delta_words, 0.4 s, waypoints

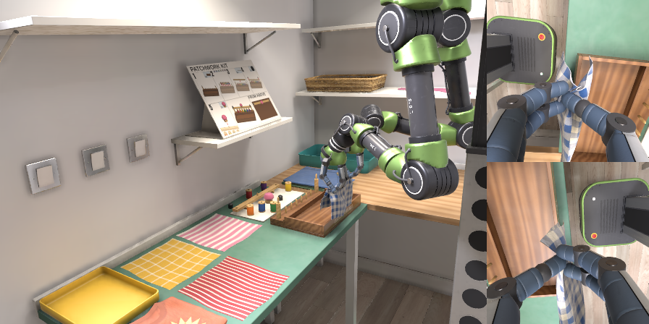R 384 483 1418, 0 100 0, 80 0 -60, 0, tips 0 -10 141, 12 -4 144, -12 1 142. L 284 482 1283, 0 100 -1, -81 0 59, 0, tips 0 1 143, 12 -8 146, -12 -8 145. Base. Camera 670, -2 28 96, 100 6 0

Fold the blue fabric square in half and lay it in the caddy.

R left 4 near 2 tipaway 0t500525485i500476485m500484490 L left 4 down 1 near 3 tipaway 0t500470477i500529483m500525486 B497492500
